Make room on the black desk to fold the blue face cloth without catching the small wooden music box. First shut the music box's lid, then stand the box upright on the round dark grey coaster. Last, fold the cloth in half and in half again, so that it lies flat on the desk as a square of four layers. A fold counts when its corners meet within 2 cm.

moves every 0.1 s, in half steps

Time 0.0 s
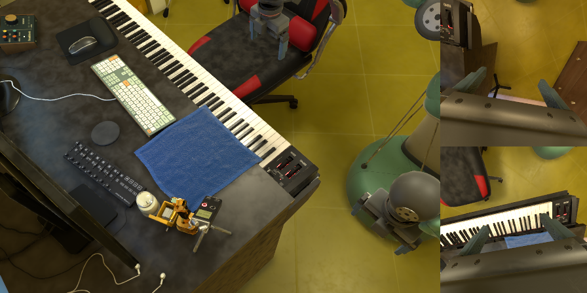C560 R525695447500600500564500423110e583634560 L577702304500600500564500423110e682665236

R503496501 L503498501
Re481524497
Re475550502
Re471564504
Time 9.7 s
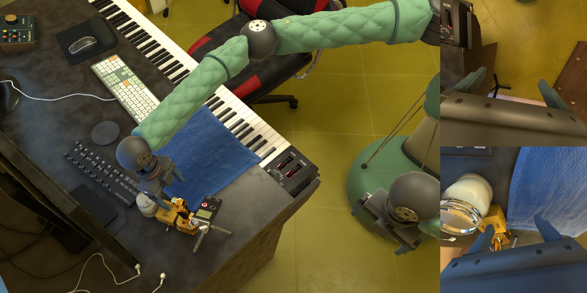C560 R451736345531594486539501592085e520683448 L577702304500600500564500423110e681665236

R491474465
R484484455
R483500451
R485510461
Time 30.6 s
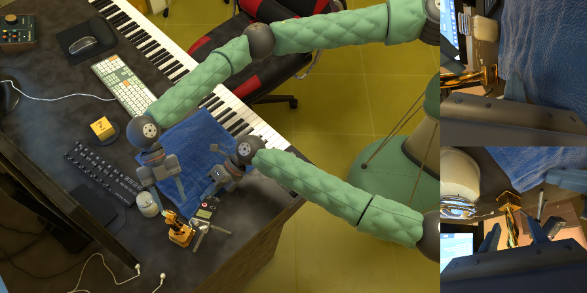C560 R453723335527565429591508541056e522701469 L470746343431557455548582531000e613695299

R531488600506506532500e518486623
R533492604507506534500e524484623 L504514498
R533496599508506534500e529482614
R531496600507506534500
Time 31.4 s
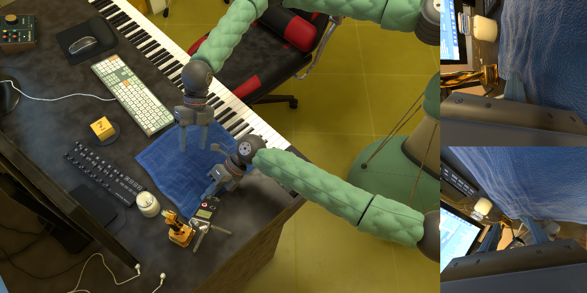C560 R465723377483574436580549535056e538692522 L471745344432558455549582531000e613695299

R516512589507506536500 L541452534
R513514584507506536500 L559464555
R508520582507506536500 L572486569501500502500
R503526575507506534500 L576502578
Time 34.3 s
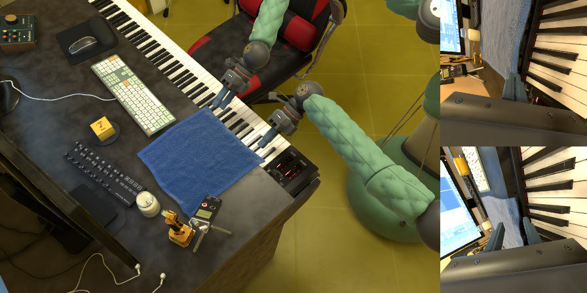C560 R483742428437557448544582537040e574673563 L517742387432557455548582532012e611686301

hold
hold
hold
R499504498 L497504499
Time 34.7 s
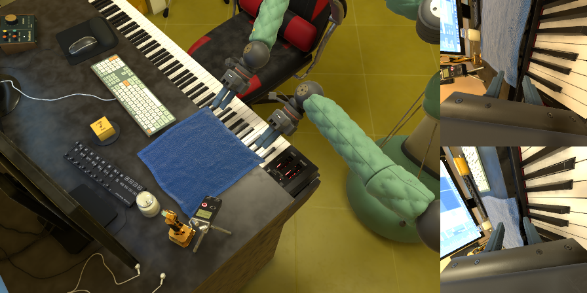C560 R483742428437557448544582537040e574673563 L517742387432557455548582532040e611686301

R494516496 L488518499
R487524490 L481526496
R481524487 L475524489
R479514483 L476514485
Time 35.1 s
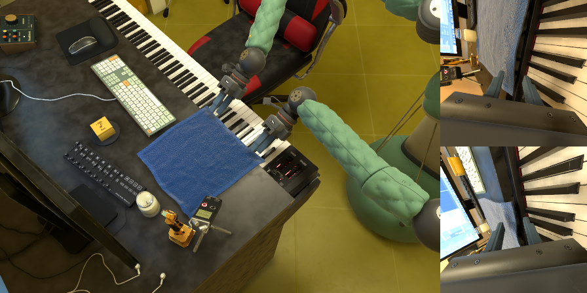C560 R479748426437557448544582537040e571675561 L512748385432557454548582532040e610689302

R479504483 L479504483
R486498484 L485498487
hold
hold
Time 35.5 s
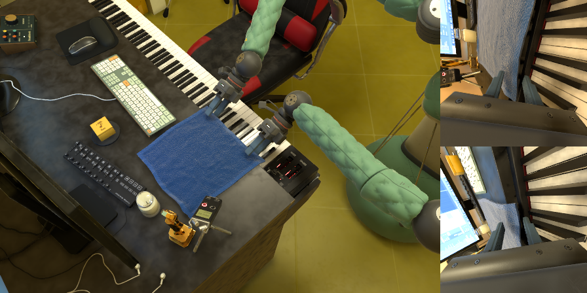C560 R476748423437557448544582537040e568678558 L509748383432557455548582532040e611689302

R503496501
hold
R502496499500500500460 L502496499500500500460
hold
hold
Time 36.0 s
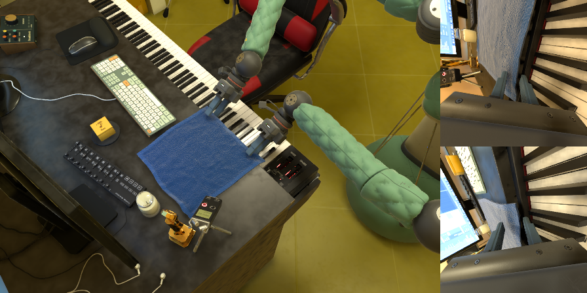C560 R476748423437557448544582537040e568678558 L509748383432557455548582532017e611689302

hold
hold
hold
hold
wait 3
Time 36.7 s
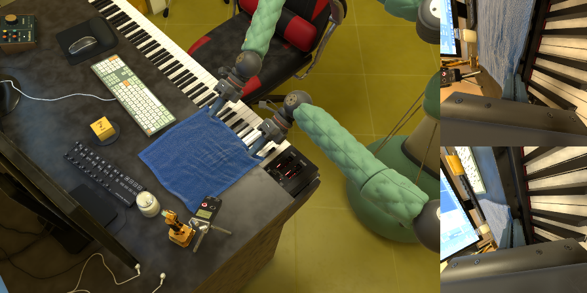C560 R476748423437557448544582537002e568678558 L509748383432557455548582532003e611689302

R499486498 L499488498
R493468494502500499500 L495470494502500499500
R486452489505500496500 L487452486503500497500
R478442481506500493500 L479442478505500496500
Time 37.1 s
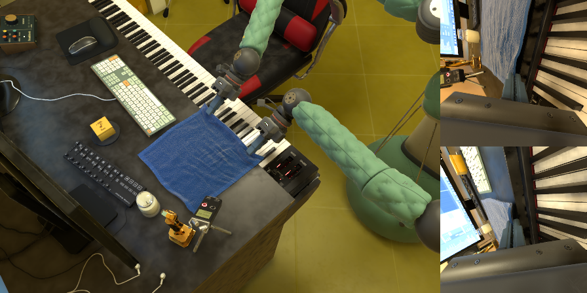C560 R474743422438559449546581538002e567678558 L507743381433559455549581533003e611686301

R470438472507500490500 L471438474505500496500
R463438466509500490500 L462438469503500497500
R465448470508500492500 L465448470503500497500
R472458477506500493500 L472458477
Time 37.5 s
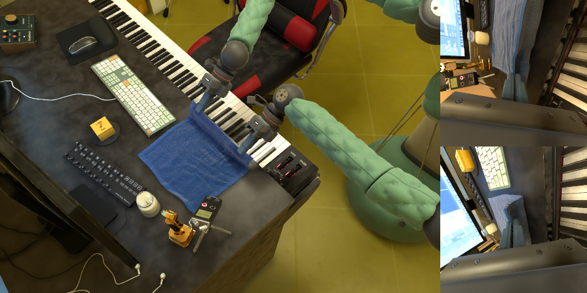C560 R466731416442566452551575542002e561681552 L499731375435562457551578535003e612680299

R485474487505500496500 L485476487501500497500
R496486495
hold
hold
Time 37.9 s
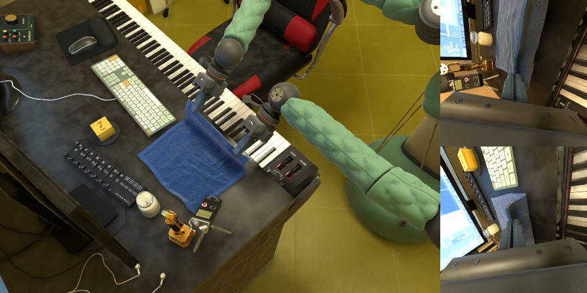C560 R464728414443568453552573543002e558682549 L497729374435563457552578535003e612678299

hold
L502496499
hold
R500496496 L501496497
R486496482503500497500 L490496487
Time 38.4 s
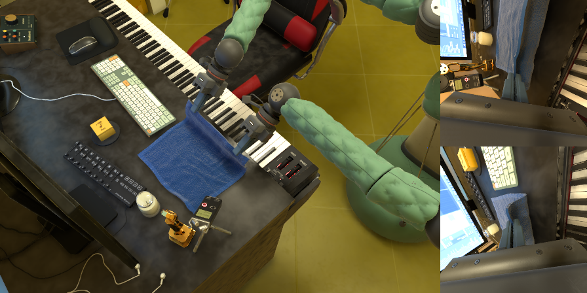C560 R464728414443568453552573543002e558682549 L497728373435563457552578535003e612678299

R469494465506500493500 L475494474
R449494448510500489500e435528424 L460494459502500499500
R437496436511500486500e428534407 L452494451501500497500
R432494432511500486500e428536396 L448494447503500497500
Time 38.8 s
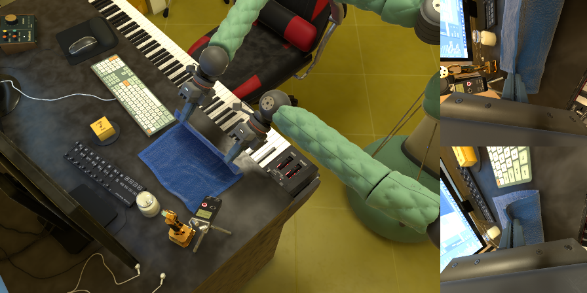C560 R455728406448574457557568547002e547687536 L490728367436564457553577536003e612678299

R437500436511500486500e433534394 L449498450
R441506441512502488500e440528395 L452506451
R444516444512502488500e443524392 L455518454502500499500
R451526454512500488500 L460524459
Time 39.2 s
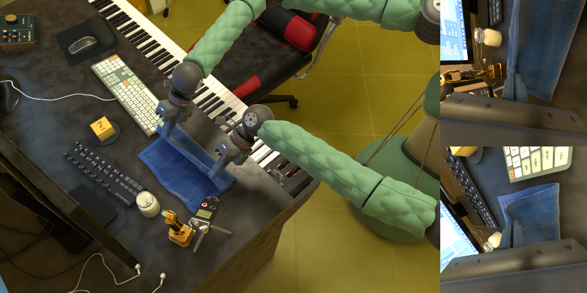C560 R440731391457583464564556553002e535692515 L477730355437566458554575537003e611680300

R459534461512500488500 L462532464
R464538463510500489500 L463536466499502498500
R468540468509500490500 L469536470
R476534476508500492500 L476530476502500499500
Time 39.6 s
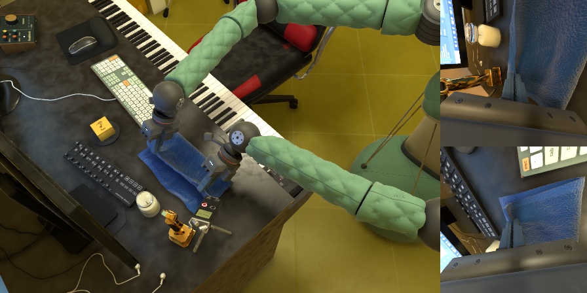C560 R431740383465589470568546557002e528696500 L469739347438567459556575537003e610685303

R483524481506502495500 L483522481
R491508491 L493510490
R499498498502500499500
hold
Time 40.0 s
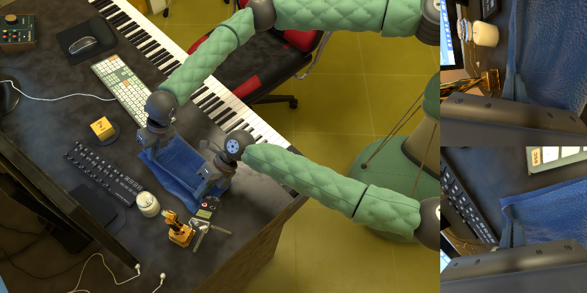C560 R428743381467591473570542558002e527697494 L466742345438567459555574537003e610687304

hold
hold
R497492493500500500537 L500490496500500500523
R491484491 L500478496
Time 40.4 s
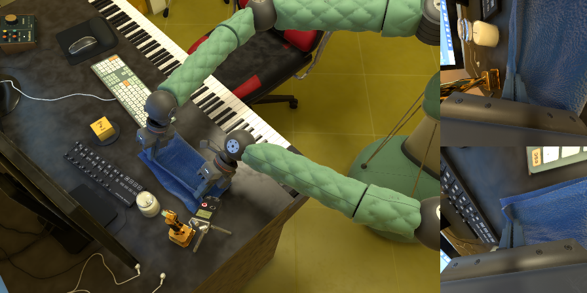C560 R428743380468591473570542558002e526697493 L466742345438567459555574537003e610687304

R493468494 L506464499
R496454502500502500500 L517456510
R501450508498510496500 L531446517499502498500
R503458512499520492500 L547442521498504496500
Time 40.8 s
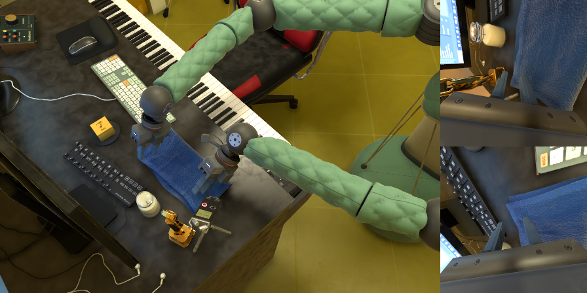C560 R426736380468591474572542556039e526695492 L469734346438567459556574537026e611682301

R504476514500530489500 L567446518497506493500
R503490512501532487500e491494471 L585452515496508491500
R502498510500534485500 L597454512495510489500
R502496510499534487500 L602454512494512487500
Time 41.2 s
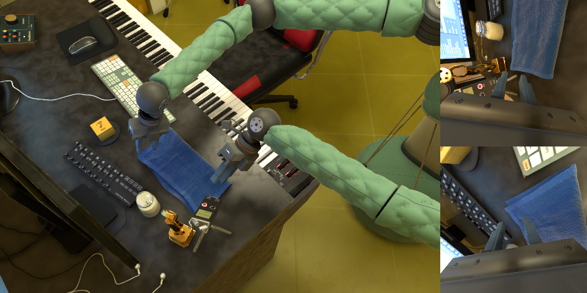C560 R426733383472594480586534537039e525692490 L486723350439569461562572531026e617674291

R504500514499534487500 L602456514494512487500
R502498514499534487500 L602454514494512487500
R503498512498534486500 L600456513494510487500
R502498510500534485500 L602456512494510487500e528480465
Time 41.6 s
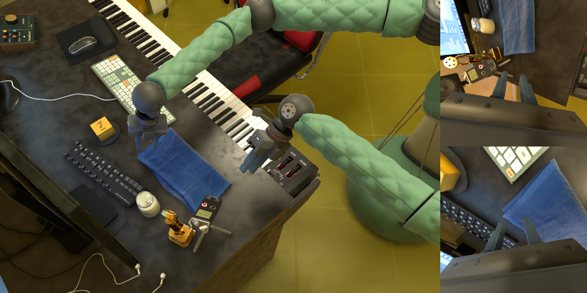C560 R426734386477596485596525514039e524693488 L506714352442572463570568522026e624665280

R502498510501534487500 L599460511496512486500e525484472
R504498509499534487500 L587462509496510486500
R505498511499534487500 L569468507496508491500
R503498512499534487500 L547480507497504493500
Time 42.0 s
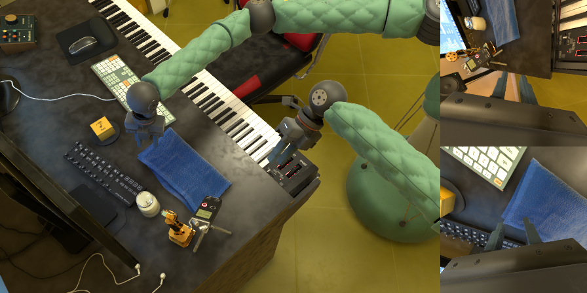C560 R427734388484598490598515489039e524693485 L524707355445576464577562514026e631659274

R502498510498534486500 L525488502
R504498509498534486500
R504498509501534487500
R505498511501534487500e496500471
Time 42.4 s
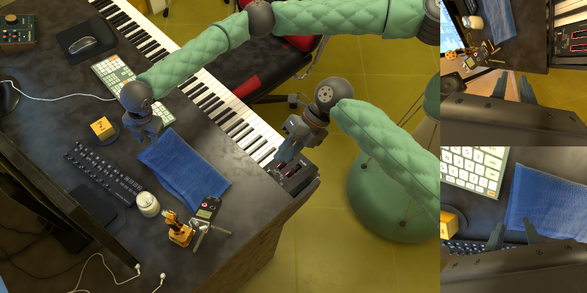C560 R427735390491599492594506467039e523693482 L527706355447577464578561513026e632658273

R505496511499534487500
R505494511499534487500
R504498509498534486500
R503498507498534486500
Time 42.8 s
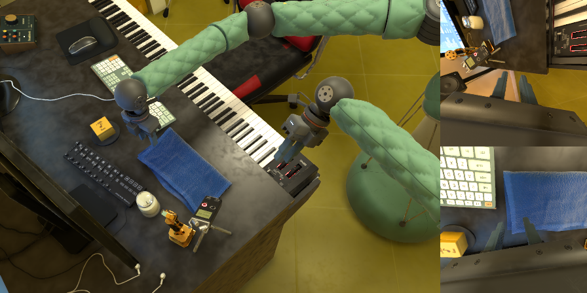C560 R427735392499600493583497444039e523693480 L527706355447577464578561513026e631658273

R503498507499532487500
R505496506500528489500
R505496506500522491500
R504496505499516494500
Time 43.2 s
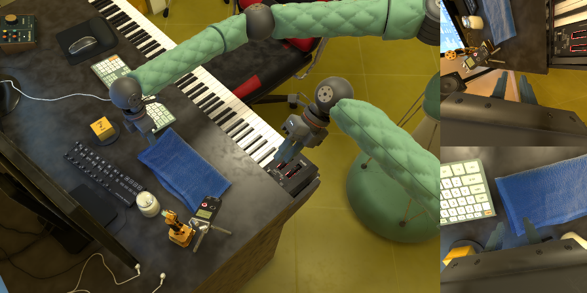C560 R427736394507599491566489426039e522693478 L527706355447577464578561513026e632658273

hold
hold
R503494501500500500500
hold
R502498499
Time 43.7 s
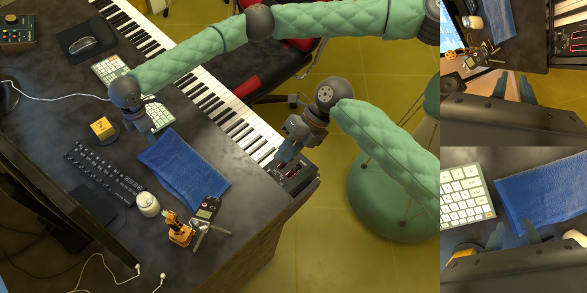C560 R427735394508599490563487424039e522694478 L527706355447577464578561513026e632658273

R504514498
R504530498
R504538498
R504534498e499516478
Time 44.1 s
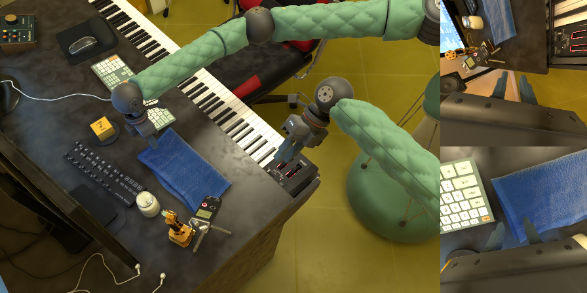C560 R427743393508599490563488424039e523696478 L527706355447577464578561513026e631658273

R504526498e497508477
R503516501e499512478
R503512501e498514475
R503510501
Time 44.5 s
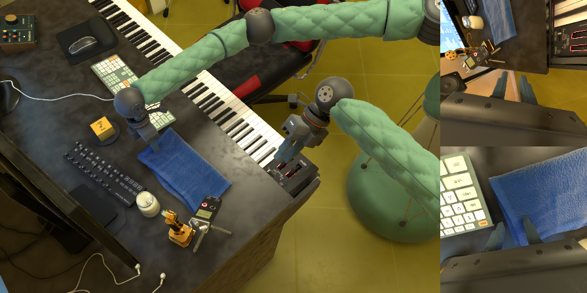C560 R427747394508599490563487424039e523697478 L527706355447577464578561513026e632658273

R503506501
hold
hold
R511502491502500499460
R520502480
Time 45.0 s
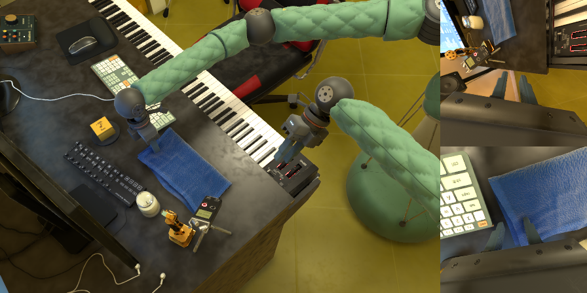C560 R427747393508599490563488424040e523698478 L527706355447577464578561513026e631658273

R519504478500500500500
R511502491
R505504498
R505502498
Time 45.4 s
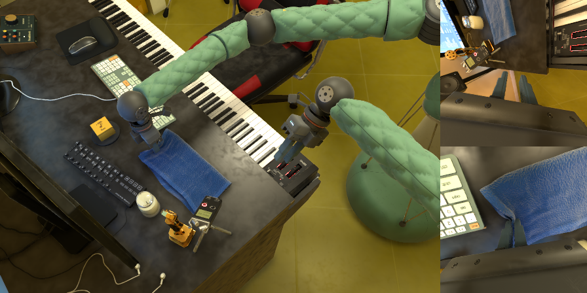C560 R430747391508599490563488424006e523698478 L527706355447577464578561513026e631658273

R508482494
R511460491
R517436484499500498500 L504496500
R523422479497500497500
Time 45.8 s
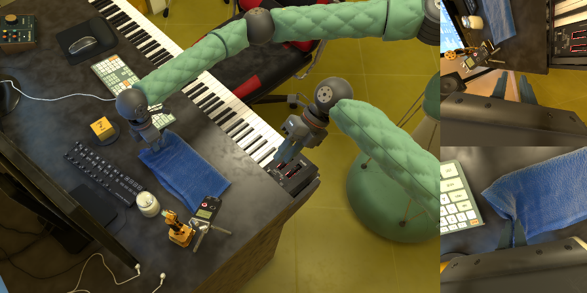C560 R431741389508599491563487423006e522696478 L527706355447577464578561513026e631658273

R531418466493500494500e494480472
R537420460490500491500e492482468
R532438464490500491500e496492471
R524460474493500494500e494494472
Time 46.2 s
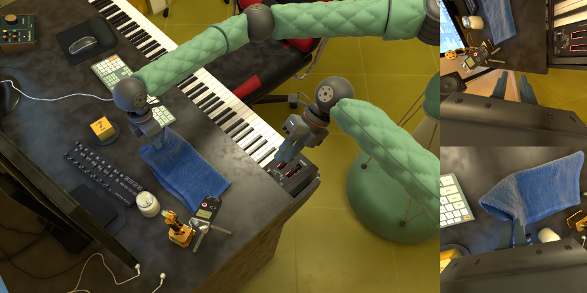C560 R438726381513598485562480424006e522692476 L527706355447577464578561513026e631658273

R513478485496500495500e498500475
hold
hold
hold
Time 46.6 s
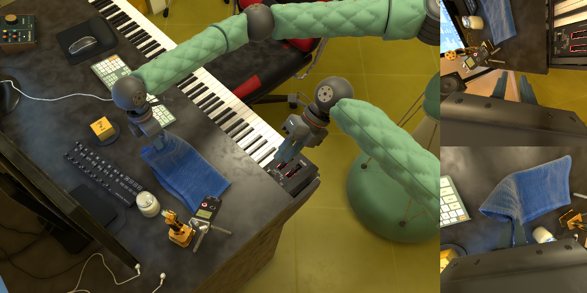C560 R439723380515597483562478425006e522691475 L527706355447577464578561513026e631658273

hold
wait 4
R519494485495500498500
R538494468491500495500
R559494450487500490500
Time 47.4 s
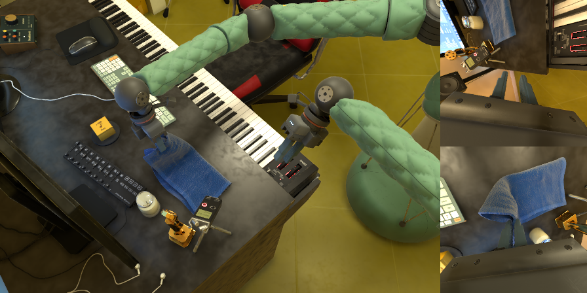C560 R442723376516597480562475425006e522692476 L527706355447577464578561513026e631658273

R571494438485500487500
R576500434485500487500
R571508438487500490500e501528482
R564518443490500491500e500524480
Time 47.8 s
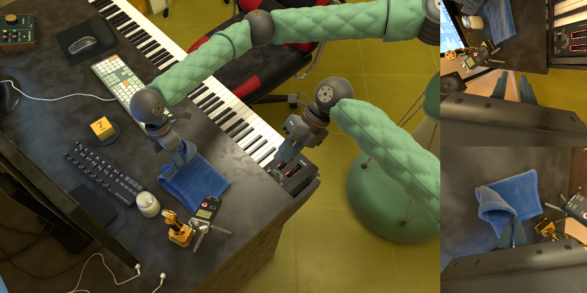C560 R457724363523593471559463428005e522698476 L527706355447577464578561513026e631658273

R554526450493500494500
R548534455
R541538460497500497500
R537540464
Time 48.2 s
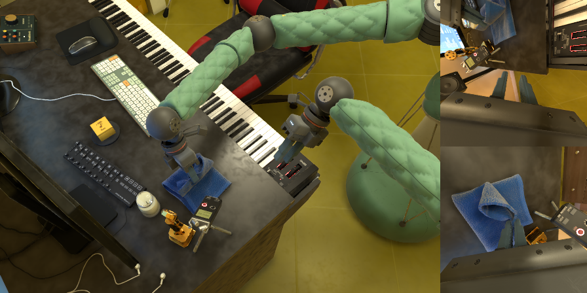C560 R467732353526591469558459429005e523702474 L527706355447577464578561513026e631658273

R535540465
R529534472
R523524479
R515512489
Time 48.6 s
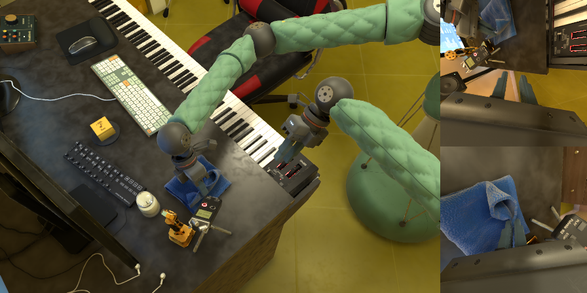C560 R473740347526591468558459430005e523707472 L527706355447577464578561513026e631658273

hold
hold
hold
R506490495501500502526
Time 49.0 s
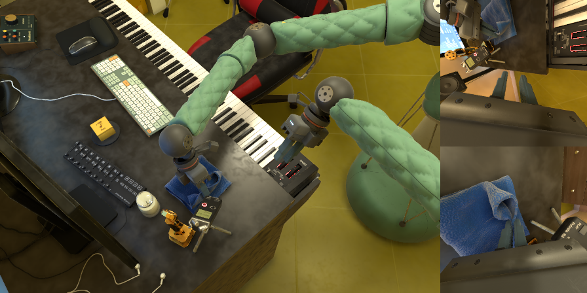C560 R473741347526591468558459430005e524707472 L527706355447577464578561513026e631658273

R509482491
R506468495
R502454505
R500442520e496478500
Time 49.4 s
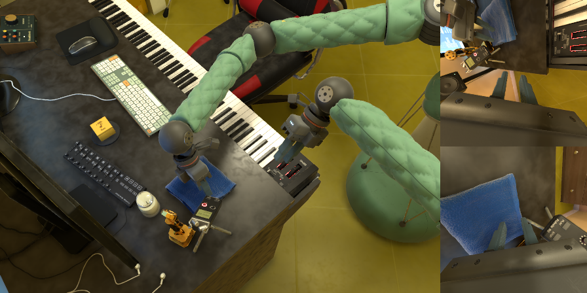C560 R474735346525591469558460429031e523705471 L527706355447577464578561513026e631658273

R497436537
R499440562
R503450580
R502456598
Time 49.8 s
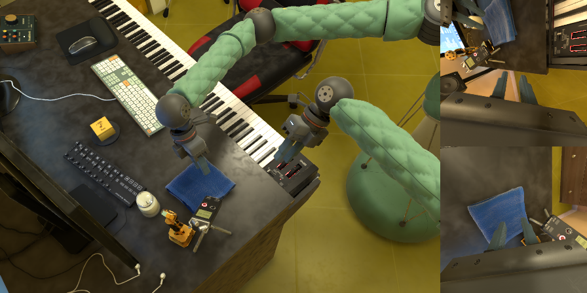C560 R473722361525591468558460429031e524700481 L527706355447577464578561513026e631658273

R504462601 L503496501500502500500
R505462601
R505462601e520484570
R506464596e520482565 L504496498
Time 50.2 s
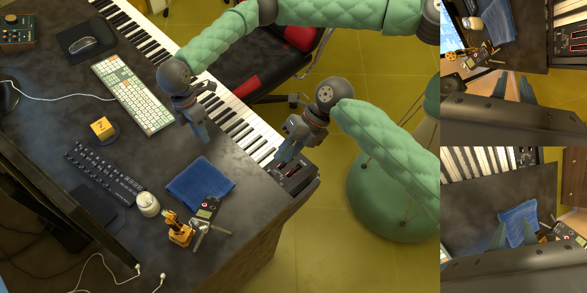C560 R474715383525591468558460429031e528696499 L527706355446577464578561513026e632658273

R504464588e517482554
R504472568
R502480545
R503490523 L502498499
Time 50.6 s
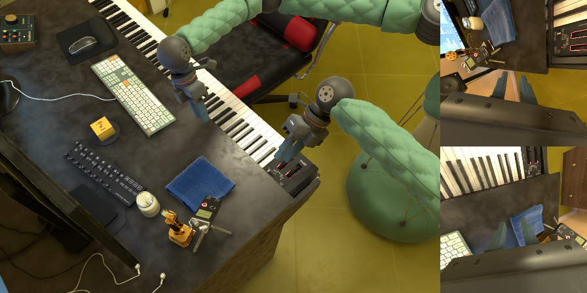C560 R474711396525591468558459429031e532693511 L527706355446577464578561513026e632658273

hold
hold
hold
R501498493496492502540
R498502486495484504540
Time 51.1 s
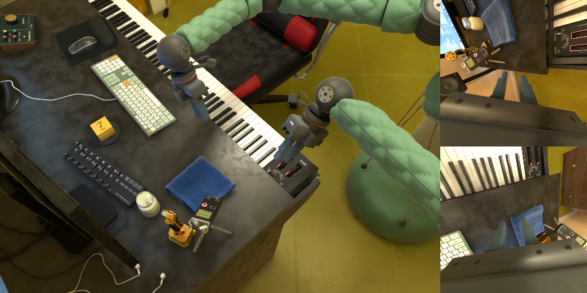C560 R474711396526591468560459431031e533693511 L527706355446577465579561513026e632658273

R495508478492476508540
R495510474491470510536
R495510469490466511500
R495510469490466511500 L503496501
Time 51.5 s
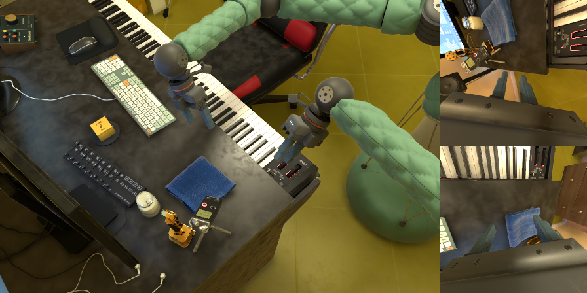C560 R472713390527591468575460448080e531695506 L527706355447577464579561513026e632658273

R493510470488466512500
R493510470488466512500
R494510472490466513500
R493510470490466513500
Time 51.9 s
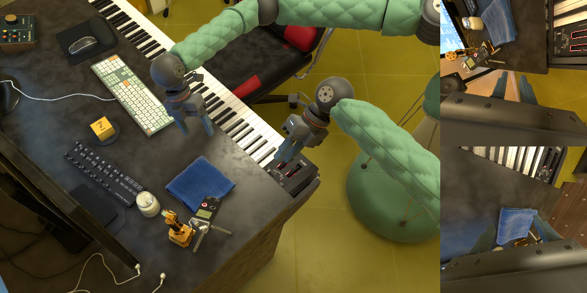C560 R470717384527591468589463472080e529698500 L527706355446577464578561513026e632658273

R493510470490466511500e488510459
R493510470490466511500
R493510470488466512500
R494512472488466512500
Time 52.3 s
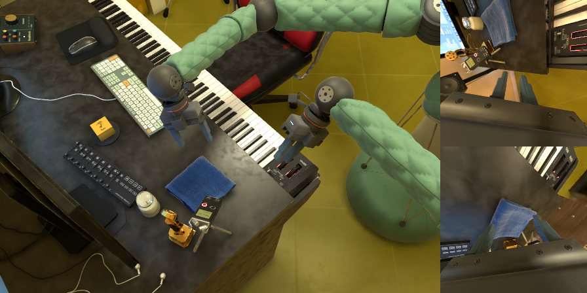C560 R468719379528590468595469495080e527699494 L527706355446577464578561513026e632658273

R494510472490466511500
R494510472490466511500
R495510469490466511500
R493510470490468513500
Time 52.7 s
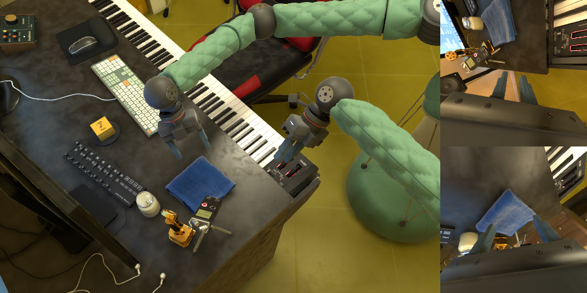C560 R466723372529590467594478525080e525702487 L527706355446577464578561513026e632658273

R493510470489468514500
R494510472488466512500
R494510472490466511500
R493510470490466511500e492506453
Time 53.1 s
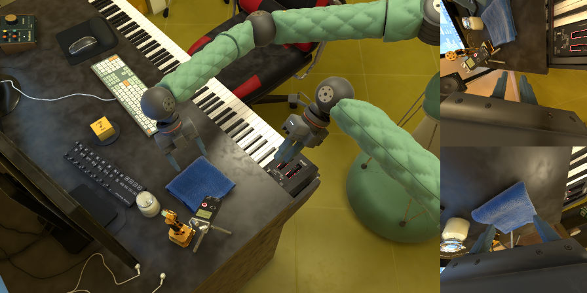C560 R464726365530590467586490550080e524704481 L527706355446577464578561513026e632658273

R493514470490468511500
R495518474491470510500
R496536480494480507500
R495550489497490503500
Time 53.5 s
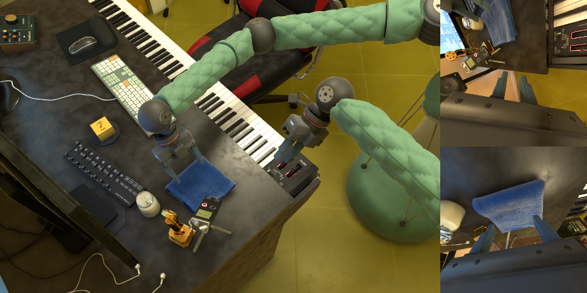C560 R462731360530590468574499567080e523705475 L527706355446577465578561513026e632658273

R498548495
R501534497
R503524501
R501520502
